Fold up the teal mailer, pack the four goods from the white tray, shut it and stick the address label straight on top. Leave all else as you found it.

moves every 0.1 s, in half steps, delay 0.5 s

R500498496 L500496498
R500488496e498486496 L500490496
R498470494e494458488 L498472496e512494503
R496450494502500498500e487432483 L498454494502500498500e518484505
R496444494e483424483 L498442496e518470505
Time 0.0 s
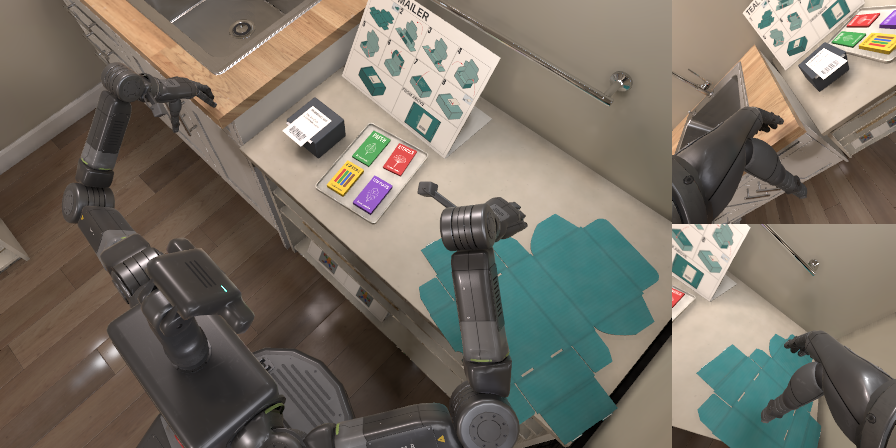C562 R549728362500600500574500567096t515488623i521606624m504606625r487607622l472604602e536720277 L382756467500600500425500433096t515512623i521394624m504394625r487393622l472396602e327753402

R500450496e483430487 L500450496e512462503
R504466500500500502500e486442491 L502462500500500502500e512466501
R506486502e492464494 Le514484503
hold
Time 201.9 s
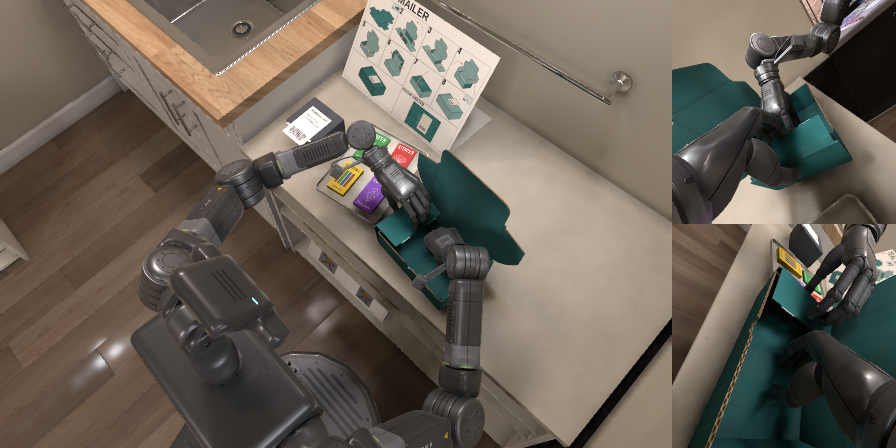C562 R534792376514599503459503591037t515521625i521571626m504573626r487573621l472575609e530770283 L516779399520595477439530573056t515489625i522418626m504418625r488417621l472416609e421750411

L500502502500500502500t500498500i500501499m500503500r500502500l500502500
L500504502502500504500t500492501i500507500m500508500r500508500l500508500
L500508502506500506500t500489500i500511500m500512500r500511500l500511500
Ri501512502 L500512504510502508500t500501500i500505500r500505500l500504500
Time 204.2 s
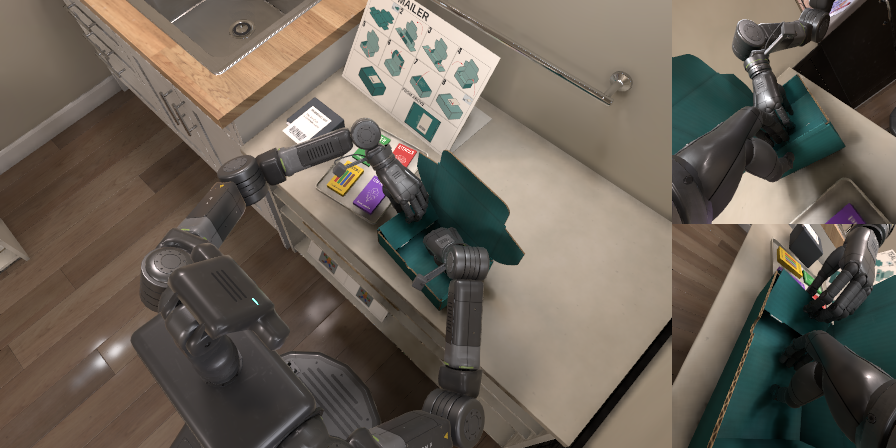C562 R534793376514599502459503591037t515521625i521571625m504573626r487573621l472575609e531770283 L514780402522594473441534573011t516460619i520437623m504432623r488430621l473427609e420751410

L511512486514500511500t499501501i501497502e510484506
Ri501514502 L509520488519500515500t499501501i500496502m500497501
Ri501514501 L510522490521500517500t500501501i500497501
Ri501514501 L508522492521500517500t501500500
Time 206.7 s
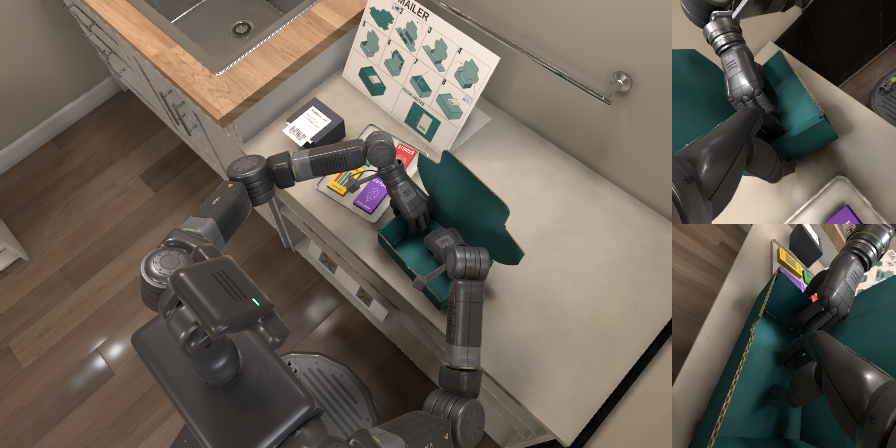C562 R534792376514599503459503591037t515521625i521573625m504573626r487573621l472575609e531770282 L516790399503600497438505578026t516475624i521434626m504432626r488431622l473437609e427747410

L498500504t504462484i499518494m500510496r500505499
L500498502t504465482i499517493
L502494496t504468484i500514495m500507498r500503499l500502500
Ri501516501 L504492496r500503499l500504500
L504492496i499515495m500506499l500504500
Ri500516501 L502492498t504469484i498517494m500507498l500505500
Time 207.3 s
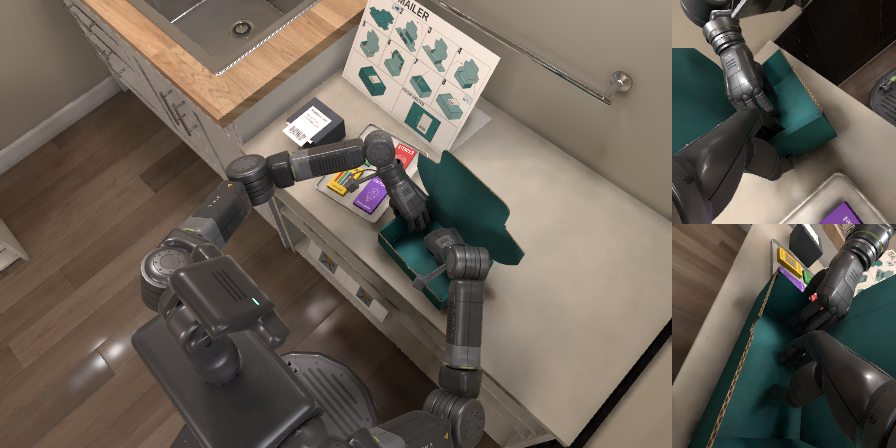C562 R534792376514599502459503591037t515521625i521572625m504573626r487573621l472575609e531770282 L515790401503600497437504578013t516467623i521440624m504437624r488433621l473437609e426747410

Ri500516501 Lt504468483m500508497r500501500l501503499
L502490498498500498500i500518493l501503499
L502490500496500496500i500518492l501503499
Ri500515502 L502488500496500496500r500501500
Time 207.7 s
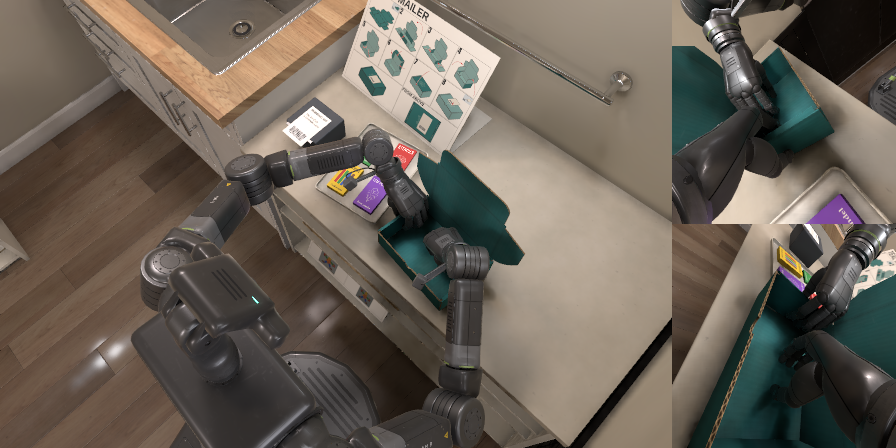C562 R534793376514599502459504591037t515521625i521572625m504573626r487573621l472575609e531770283 L514791402503600497437504578004t516461622i522443624m504441623r488438620l472439610e425747410

L500486498496500494500
L502484500496498494500
L502482498496498494500
L502480500496498496500
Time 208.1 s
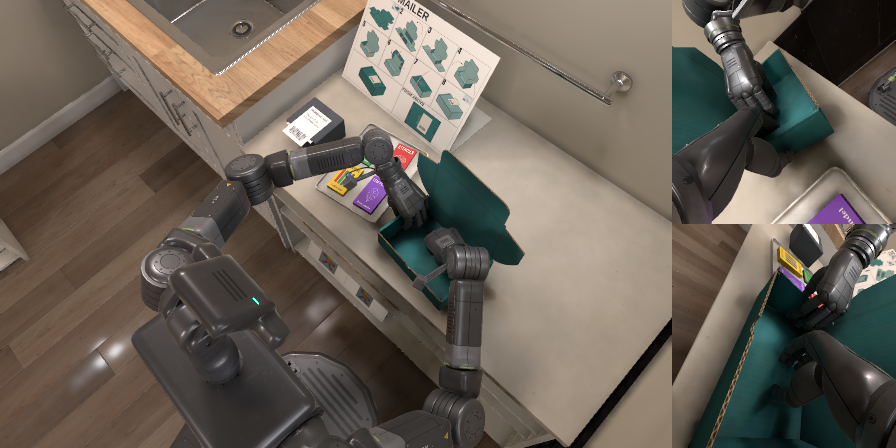C562 R534793376514599502459503591037t515521625i521573625m504573626r487573621l472575609e531770282 L514790402503600496438505578003t516461622i522444625m504442624r488439620l472440609e425747410

L500482498496500496500m501509496r500501500
hold
hold
Rt500501500i501513502m500499500l500499500
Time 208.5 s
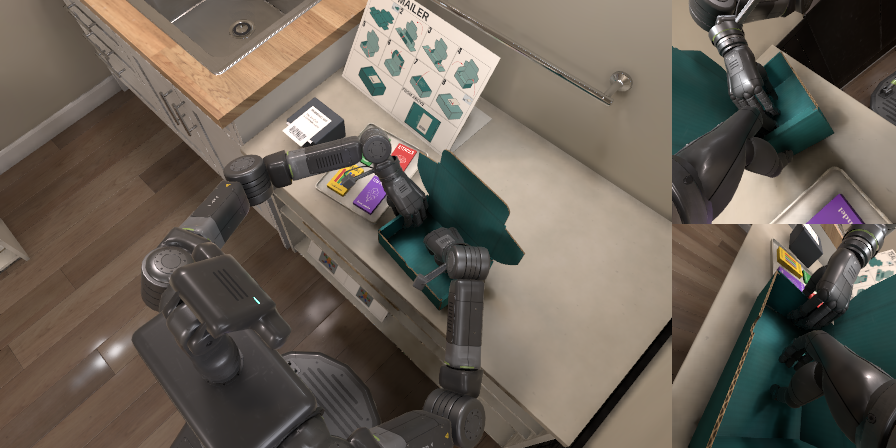C562 R534792376513599502459503591037t515521625i521573625m504573626r487573621l472575609e531770282 L514790402505600493438509578003t515461622i519444625m503442624r488440620l472440610e425748410

Rt500505500i500499501m500494500r500495500l500494500 L502490498504498502500
Rt500506500i500496500 L504492498508498506500
Rt500505500i500495500m500494500r500495500l500495500 L504494496512498507500
R504522490t500505500i500496500m500494500r500495500l500495500 L502496496512498509500
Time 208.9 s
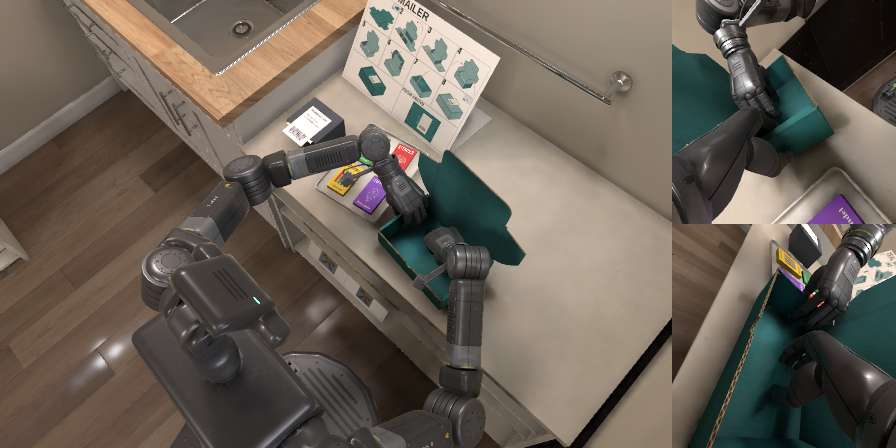C562 R534792376513599503459503591037t515521625i521573625m504573626r487573621l472575609e531769282 L514789402507599491438511578003t515461622i519444625m504442624r488440620l472440610e424748410

R503504488t500505500m500494500r500495500l500495500 L502498496512498509500
R499482488498504498500t500505500i501497501m500494500r500495500l500495500 L502498498512500509500t505467483i501520492m501511495r500501500
R482452491516522499500t500504500i501495500m500494500r500495500l500495500
R456422496538542502500t500505500i500494500m500494500r500495500l500495500
R436412495550554506500t500505500i500494500m500494500r500495500l500495500 L492502494502498500500i503521491r500502500l500501500
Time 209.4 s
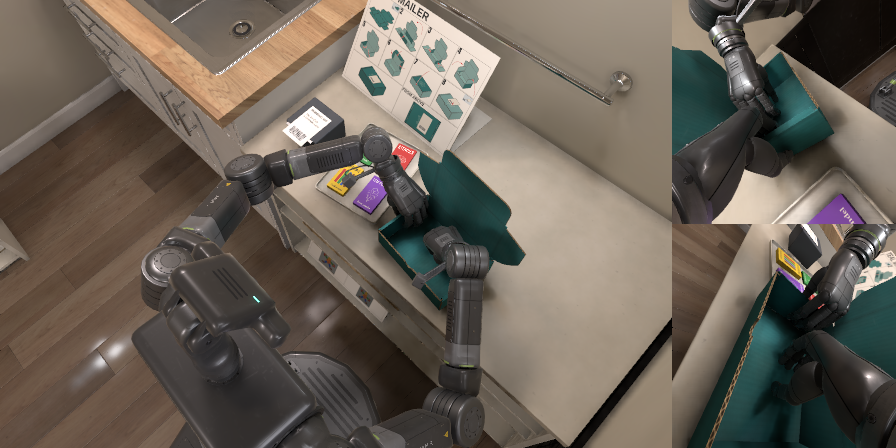C562 R534792377513599503459503591025t515527625i520568625m504566626r487568621l472569609e530770283 L514790401503600496438505578003t515461622i519443625m504442624r488440620l472440610e426747410

R428414495554558506500t500505500i500495500m500494500r500495500l500495500 L490502492
R420424495554558506500t500505500i500494500m500495500r500495500l500495500e435558483 L490502492500496500500
R412436500552556504500t500505500i500494500r500495500l500495500e442544492 L492502492t500466481i495519491r500502500l500501500e492496504
R404458510550554504500t500505500i500494500r500495500e442536506 L492500492500498502500i494517492
